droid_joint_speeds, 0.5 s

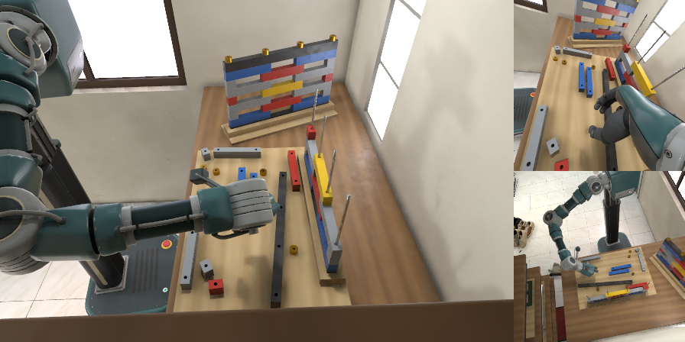R joints 27 71 -33 86 108 -74 -48, 449 -356 161, -27 10 -96, 59 81 -8, 33, tips 15 23 124, 24 71 125, 7 71 126, -10 40 66, -22 39 59. Torso joints 769. Base. Camera 417 -797 743, 11 71 -70, 99 -17 -2

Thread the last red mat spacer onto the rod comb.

[0.10, -0.12, -0.05, -0.42, 0.08, -0.66, -0.79, 0.66, 0.000, 0.000, 0.000, 0.000, 0.000, 0.000, 0.000, 0.000, 0.000, 0.000, 0.000, 0.000, 0.000, 0.000, 0.000, 0.000, 0.000, 0.000, 0.000]
